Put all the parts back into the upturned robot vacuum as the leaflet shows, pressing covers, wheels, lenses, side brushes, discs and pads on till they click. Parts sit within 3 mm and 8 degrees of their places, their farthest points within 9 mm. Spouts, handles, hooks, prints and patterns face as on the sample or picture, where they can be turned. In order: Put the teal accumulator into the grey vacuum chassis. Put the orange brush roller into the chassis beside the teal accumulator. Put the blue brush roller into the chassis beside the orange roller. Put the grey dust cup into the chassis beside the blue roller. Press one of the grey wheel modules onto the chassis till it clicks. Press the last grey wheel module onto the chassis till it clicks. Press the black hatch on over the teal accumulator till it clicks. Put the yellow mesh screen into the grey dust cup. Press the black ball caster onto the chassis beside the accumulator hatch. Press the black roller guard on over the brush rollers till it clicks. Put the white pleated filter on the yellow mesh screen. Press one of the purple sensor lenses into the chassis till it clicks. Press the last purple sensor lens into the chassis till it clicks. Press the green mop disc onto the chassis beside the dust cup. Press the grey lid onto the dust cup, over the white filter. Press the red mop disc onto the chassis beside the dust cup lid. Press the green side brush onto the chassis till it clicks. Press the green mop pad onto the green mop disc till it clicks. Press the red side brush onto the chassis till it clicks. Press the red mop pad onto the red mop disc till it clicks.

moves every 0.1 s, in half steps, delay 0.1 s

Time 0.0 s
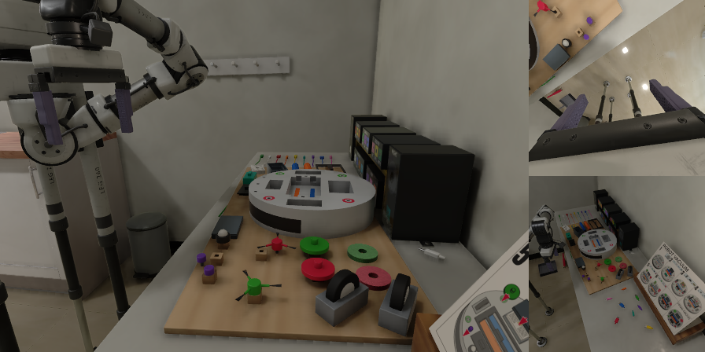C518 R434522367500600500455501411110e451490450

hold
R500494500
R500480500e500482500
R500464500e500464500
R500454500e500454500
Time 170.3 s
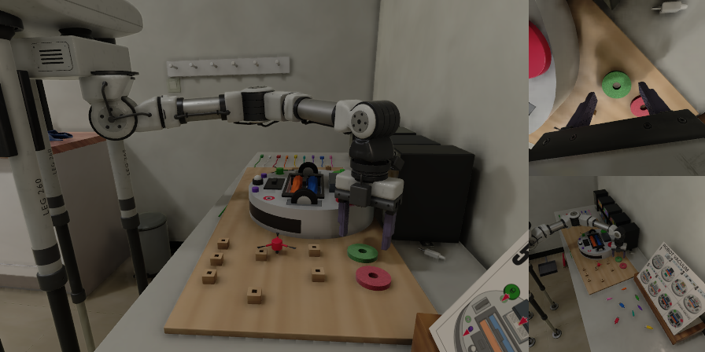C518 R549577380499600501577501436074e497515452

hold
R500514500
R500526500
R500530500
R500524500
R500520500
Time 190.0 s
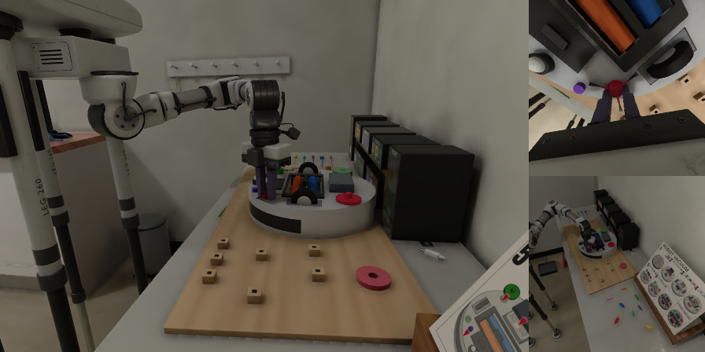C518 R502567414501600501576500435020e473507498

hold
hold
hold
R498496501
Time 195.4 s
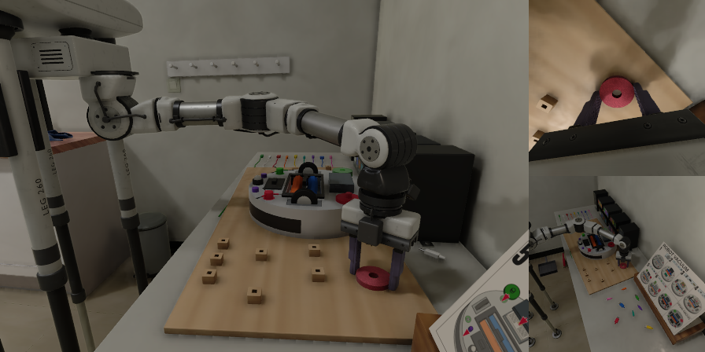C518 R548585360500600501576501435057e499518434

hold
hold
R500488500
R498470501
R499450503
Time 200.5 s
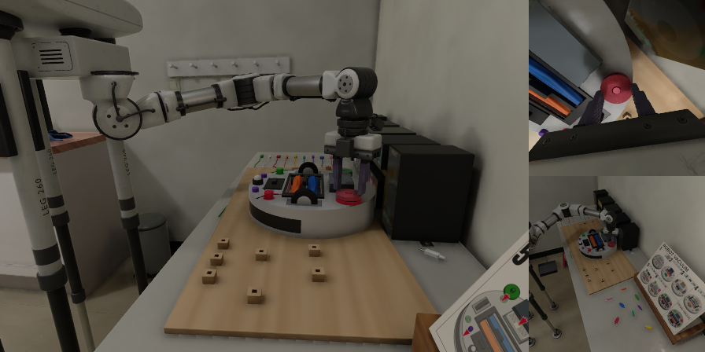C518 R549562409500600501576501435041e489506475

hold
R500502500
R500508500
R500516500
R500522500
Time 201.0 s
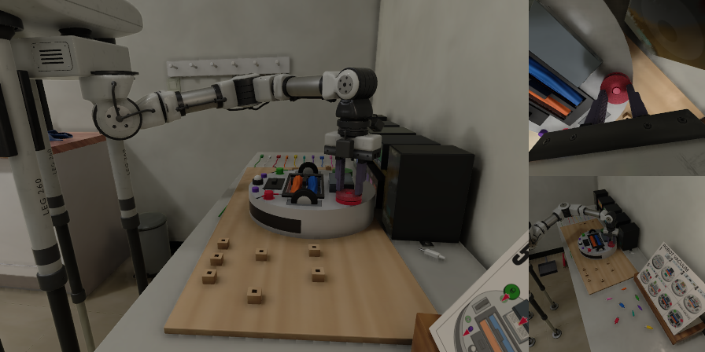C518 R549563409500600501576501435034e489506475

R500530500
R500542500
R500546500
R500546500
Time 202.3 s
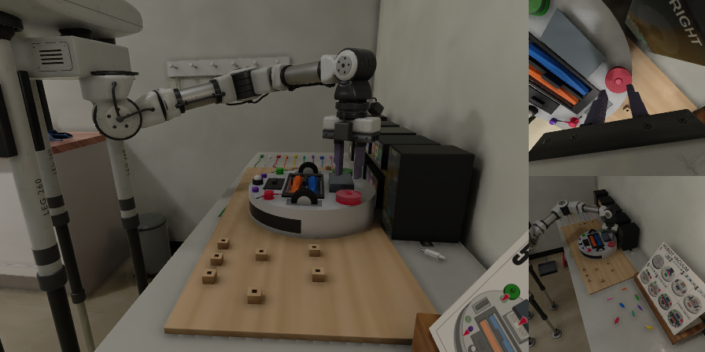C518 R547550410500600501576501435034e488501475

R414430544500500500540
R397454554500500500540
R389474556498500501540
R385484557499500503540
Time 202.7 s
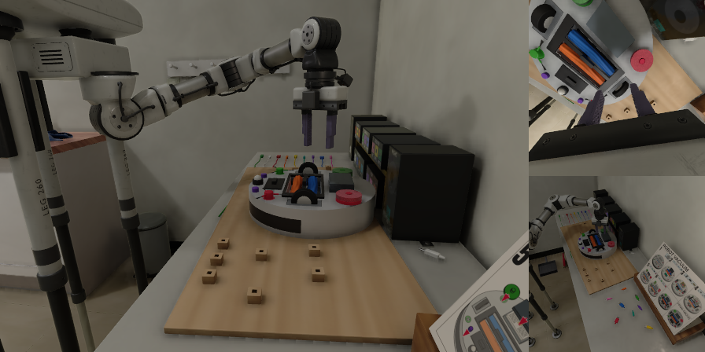C518 R529537419501600501576500435054e478494487

R385486557499500503540
R393486554501500502535
R404488550
R428492536
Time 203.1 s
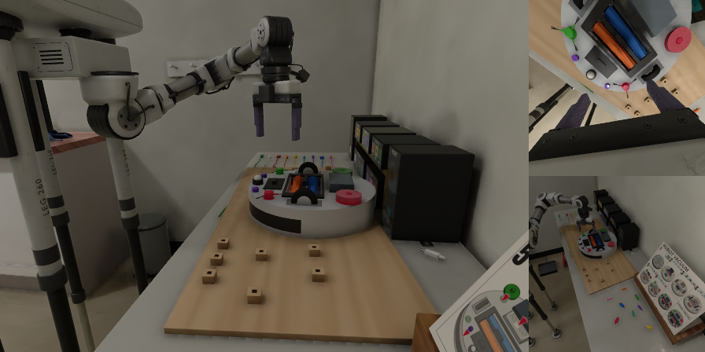C518 R506534430501600501576500435107e462492504

R455496522
R480498510
R495500503498500501500
hold
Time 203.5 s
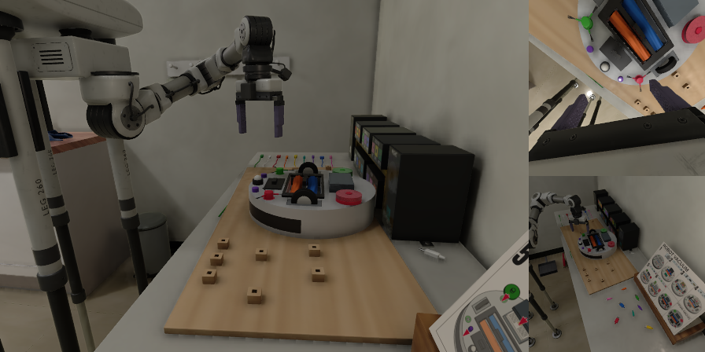C518 R498533434500600501576500435110e454493510

hold
hold
hold
hold
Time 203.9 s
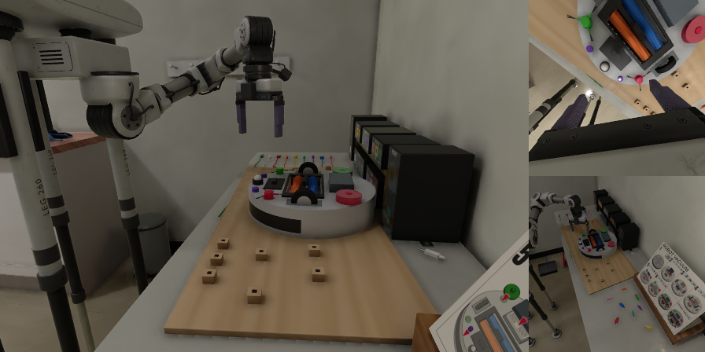C518 R498533434500600500576500435110e454493510

hold
hold
hold
hold
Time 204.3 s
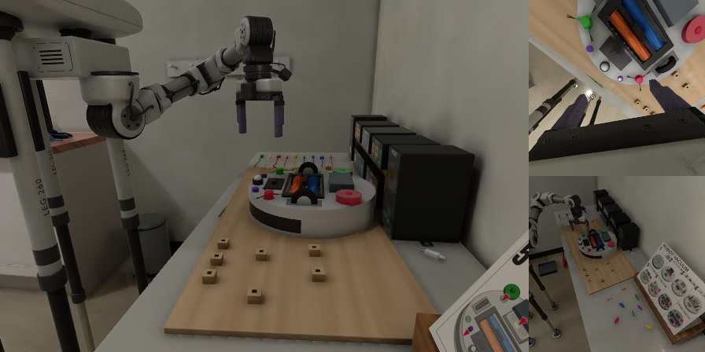C518 R498533434500600500576500435110e454493510

done
